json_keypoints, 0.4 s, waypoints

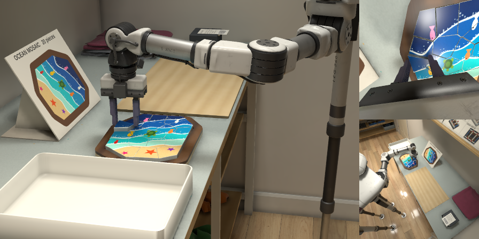R 820 71 47, 0 0 -100, -94 34 -1, 45. Base. Camera 939 1526 626, -16 -91 -37, -98 18 -2
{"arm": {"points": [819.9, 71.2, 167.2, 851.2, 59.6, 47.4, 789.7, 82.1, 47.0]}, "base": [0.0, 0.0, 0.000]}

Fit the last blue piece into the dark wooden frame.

{"arm": {"points": [819.5, 71.3, 163.8, 847.8, 60.7, 43.9, 791.9, 81.2, 43.7]}, "base": [0.0, 0.1, 0.000]}
